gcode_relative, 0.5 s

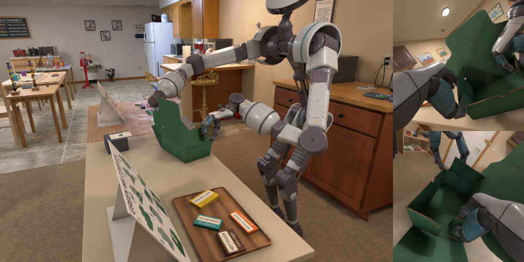R 775 -78 38, 1 0 -100, -8 100 0, 0, tips 25 47 153, 31 66 154, 6 59 150. L 613 95 105, 44 21 -87, -78 -38 -49, 62, tips 22 -22 154, 29 -104 155, 6 -105 154. Base. Camera 1126 1207 586, -35 -87 -35, -93 38 -2

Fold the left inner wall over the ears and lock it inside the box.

T2 G91 G1 X12.0 Y-0.1 Z-1.6 A2.0 B-4.6 C-0.5 S55.2
T2 M100 (thumb) -1.1 8.6 0.9
T2 M100 (index) 0.3 -2.2 0.1
T2 M100 (middle) 0.1 3.7 1.2
